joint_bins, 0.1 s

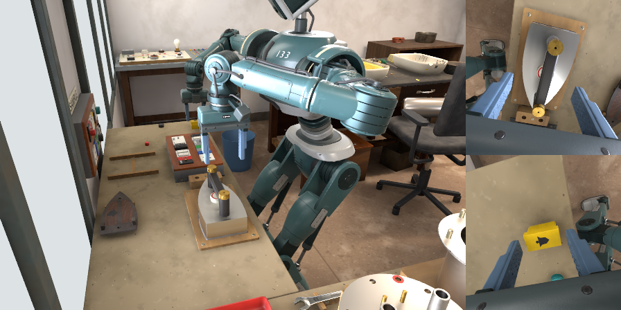R joints 58 94 -74 134 -101 77 139, 286 -364 50, 2 -1 -100, -99 13 -2, 57. L joints 100 66 -87 114 99 -100 -48, 399 297 195, 0 0 -100, 99 -11 0, 75. Torso joints 348. Base. Camera 649 979 560, -33 -83 -45, -93 37 0

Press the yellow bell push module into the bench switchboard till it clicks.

127 127 127 127 126 127 129 131 128 128 128 128 128 128 128 173 128 128 128 128
